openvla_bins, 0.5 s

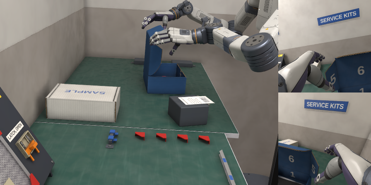R 76 -318 1779, -38 89 -26, -90 -42 -11, 94, tips 15 -7 124, 21 101 125, 4 102 125, -13 101 122, -28 101 104. L 96 -194 1461, -62 50 60, 78 45 43, 94, tips 15 8 124, 21 -101 125, 4 -101 125, -13 -102 121, -28 -101 104. Camera 520, 5 -94 -33

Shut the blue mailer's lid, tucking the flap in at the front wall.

123 126 129 152 62 149 250 128 128 128 128 128 128 128 128 128 128 128 128 128 128 128 123 128 127 87 158 176 249 128 128 128 128 128 128 128 128 128 128 128 128 128 128 128
